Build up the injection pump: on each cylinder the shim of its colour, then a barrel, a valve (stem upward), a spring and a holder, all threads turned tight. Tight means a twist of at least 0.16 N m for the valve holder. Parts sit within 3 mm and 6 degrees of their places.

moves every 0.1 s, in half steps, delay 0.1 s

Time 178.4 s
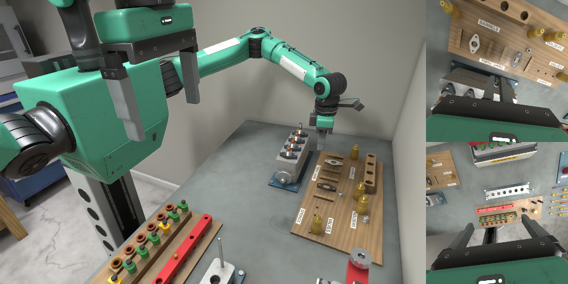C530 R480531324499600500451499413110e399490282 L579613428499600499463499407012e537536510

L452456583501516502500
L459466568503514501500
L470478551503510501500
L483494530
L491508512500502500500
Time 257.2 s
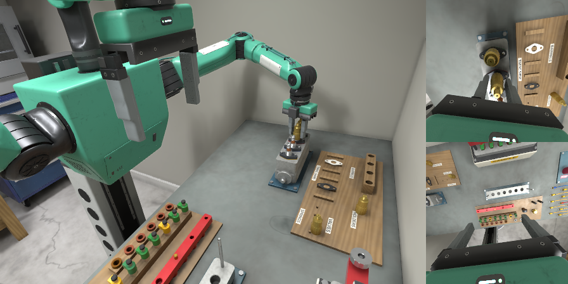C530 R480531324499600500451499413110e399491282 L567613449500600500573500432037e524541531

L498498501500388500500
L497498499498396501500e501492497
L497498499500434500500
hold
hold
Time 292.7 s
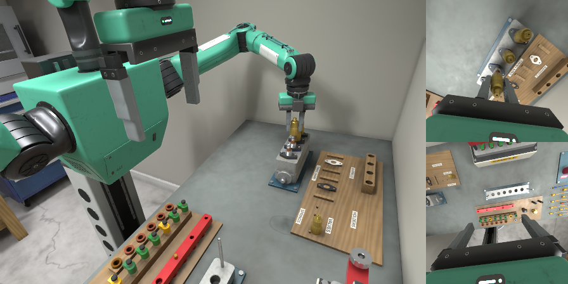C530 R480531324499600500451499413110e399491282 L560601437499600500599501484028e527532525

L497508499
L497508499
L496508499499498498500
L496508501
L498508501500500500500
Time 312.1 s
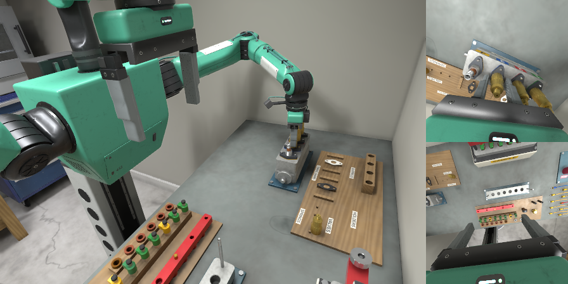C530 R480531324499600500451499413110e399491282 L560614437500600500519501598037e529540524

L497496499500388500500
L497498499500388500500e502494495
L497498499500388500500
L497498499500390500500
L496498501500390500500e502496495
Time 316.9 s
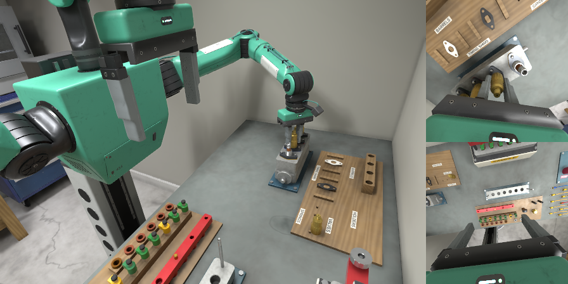C530 R480531324499600500451499413110e399490282 L560614437500600500401500484028e530539524

L497498499500612500500
L498498501500610500500e502504499
L498498501500610500500
L497498499500612500500e502502499
L497498499500612500500
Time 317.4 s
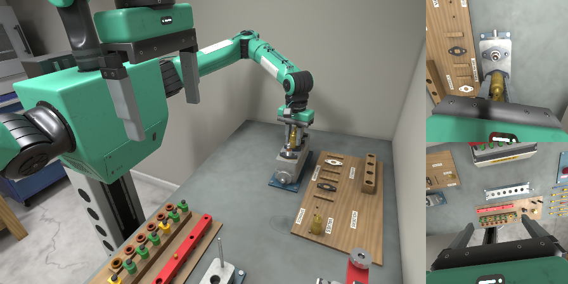C530 R480531324499600500451499413110e399490282 L560614437499600500435500576028e530539524

L497498499500612500500e502500499
L497498499500612500500
L496498499499612498500e501500497
L496498501500612500500
L498498501500612500500e501500497
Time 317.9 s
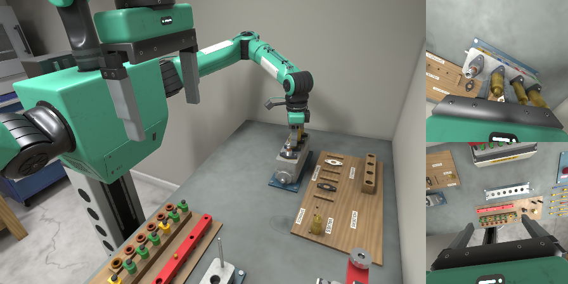C530 R480531324499600500451499413110e399490282 L560614437500600500532500595028e530540524

L497498499500604500510
L497498499500566500509
L498498501500526500500
hold
L498498501500492500500
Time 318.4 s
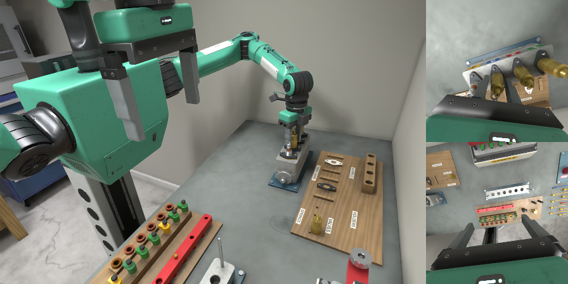C530 R480531324499600500451499413110e399491282 L560614437499600500586500551037e530540524

L496498499500454500500
L497498499500414500500e502492495
L498498501500394500500
L498498501500390500500
L498498501500390500500e502494495
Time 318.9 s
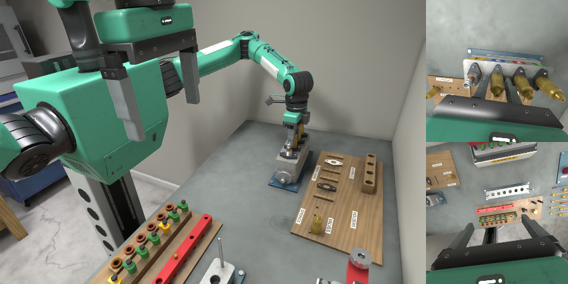C530 R480531324499600500451499413110e399491282 L560614437499600500549501587037e530540524

L497498499500390500500
L497496499500390500500
L497498499500390500500e502496495
L498498501500390500500
L498498501500390500500
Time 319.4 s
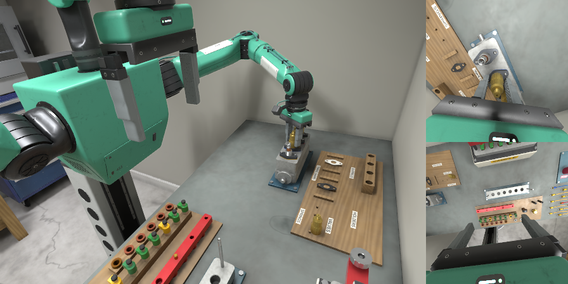C530 R480531324499600500451499413110e399491282 L560614437499600499452500588037e529539524

L496498501500388500500e502496495
L497498499500388500500
L497498499500390500500
L498498501501390502500e504494492
L498498501501390502500
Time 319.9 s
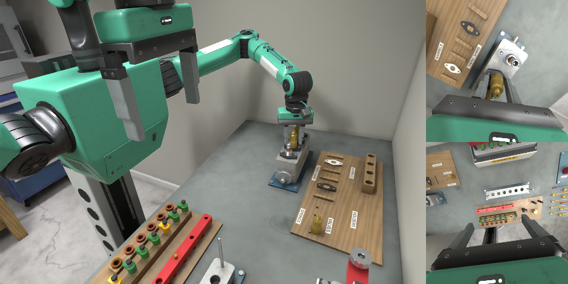C530 R480531324499600500451499413110e399491282 L560614437500600499400500505037e529539524

L498498501500390500500
L496498501500390500500e502498495
L498496501500390500500
L497496499500390500500
L497498499500396500500e502496495
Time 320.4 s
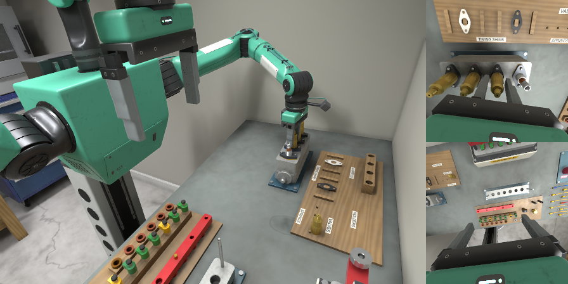C530 R480531324499600500451499413110e399490282 L560614437500600500443500418037e529538523

L497498499500436500500
L498498501500476500500
hold
L498498501500500500482
hold
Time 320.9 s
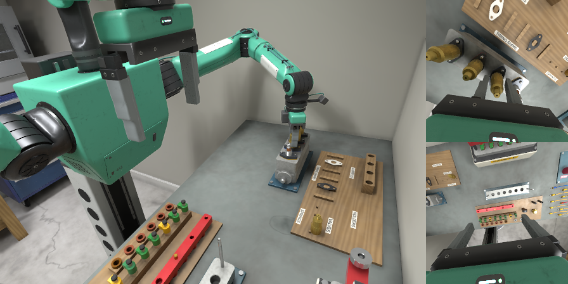C530 R480531324499600500451499413110e399491282 L560614437500600500489500401037e529537523

hold
hold
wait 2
L497498499500544500500
L497498499500588500500e503500497
L497498499500608500500
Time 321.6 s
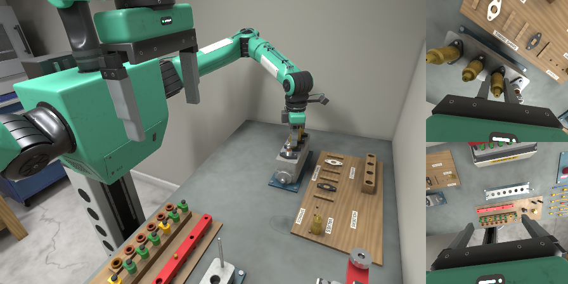C530 R480531324499600500451499413110e399491282 L560614437500600500477500403029e530537523

L497498499500608500500
L496498501500608500500e501500497
L496498501500608500500
L498498501500610500500
L498498501500610500500e503502497
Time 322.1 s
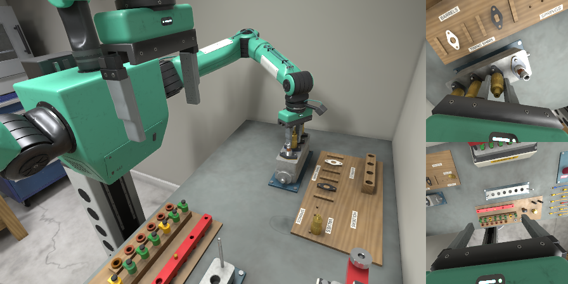C530 R480531324499600500451499413110e399491282 L560614437500600500406500466029e530538523

L498498501499608498500
L497498499499608498500
L498498501500610500500e503504497
L498498501500606500500
L498498501499588498500e502500495
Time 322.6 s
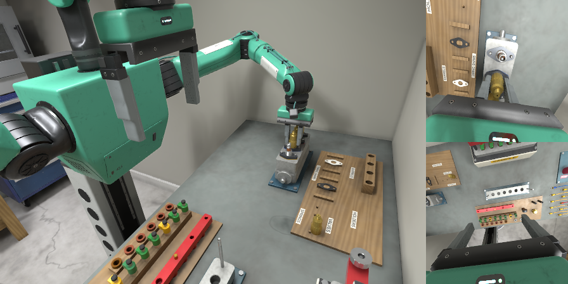C530 R480531324499600500451499413110e399490282 L560614437499600500421500561029e530539524

L498498501499570498500
L498498501500552500500
L498498501500538500500
L497498499500520500500
hold
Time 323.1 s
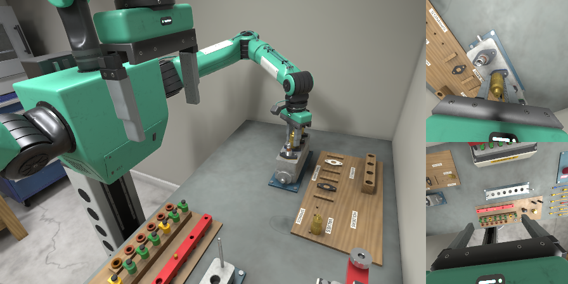C530 R480531324499600500451499413110e399490282 L560614437499600500469500595029e530540524

L498498501499502498500
hold
hold
L498498501500526500500
L498498501500548500500e502496495
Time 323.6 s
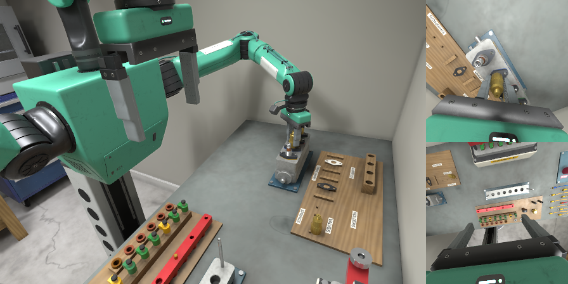C530 R480531324499600500451499413110e399490282 L560614437500600500472500596029e530540524

L497498499500538500500
hold
hold
L498498501500542500500
L498498501500578500500
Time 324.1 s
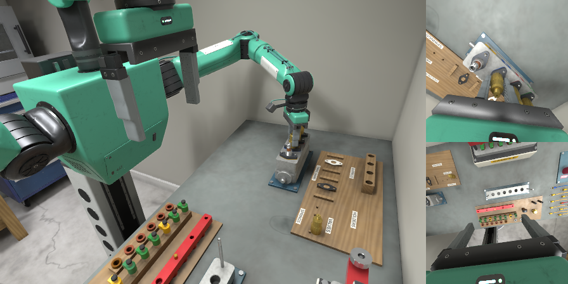C530 R480531324499600500451499413110e399491282 L560614437500600500495500600028e530539524

L498498501499560498500
L498498501499524498500
hold
hold
L496498499500502500511
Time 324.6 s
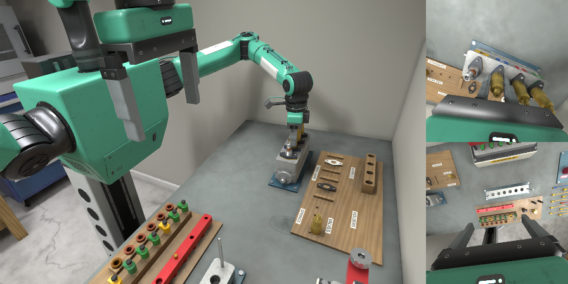C530 R480531324499600500451499413110e399491282 L560614437500600500531500595028e530541524

hold
hold
L498498501
Le502492495
hold
hold
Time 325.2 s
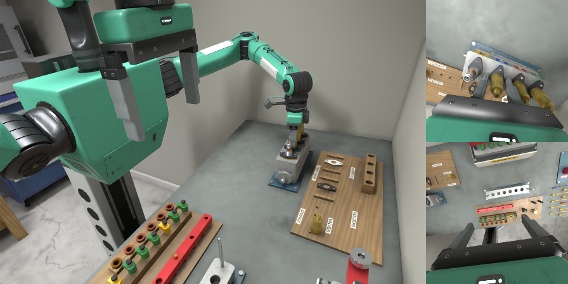C530 R480531324499600500451499413110e399490282 L560614437500600500532500595039e529540524

hold
L497488499
L497474499
L498454501500502500500
L498438501
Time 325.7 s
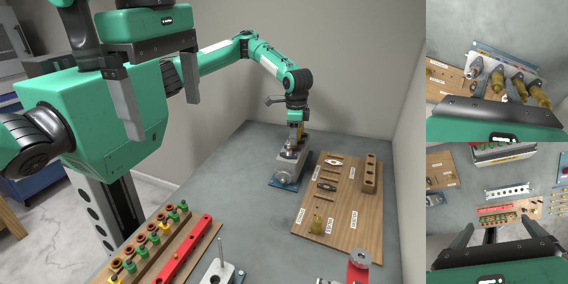C530 R480531324499600500451499413110e399490282 L560611437500600500532500595039e529539524

L497434499
L497442492500498500500
L497466474500488500500e512478474
L497490450500476500500e525476453
L495510427500466500500e537480431
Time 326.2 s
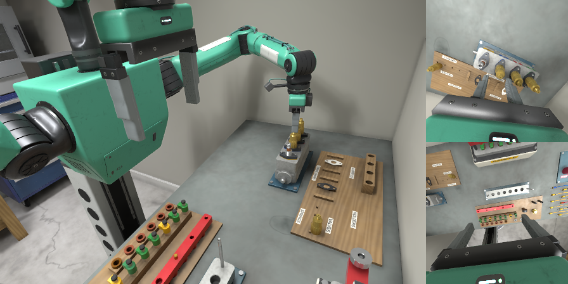C530 R480531324499600500451499413110e399491282 L560598433500600499527501596039e529535523

L494524413500458500500e542484417
L493532405500454500500e544488403
L492532403500452500500e540494400
L492534403500452500500e536498400
L492534403500452500500e531502397
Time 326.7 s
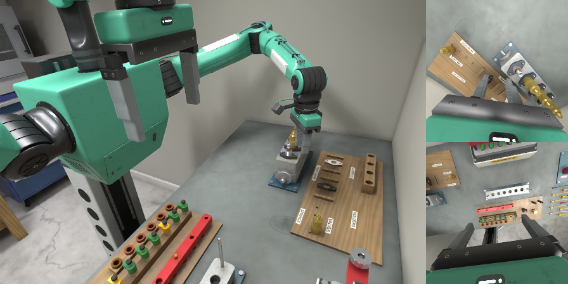C530 R480531324499600500451499413110e399491282 L558606409499600500487500599039e539531502

L494534402500452500500e526508397
L495534404499452498500e520510397
L495534404499452498500e514512399
L493534405499454498500e509516397
L492534407498456501500e504518401
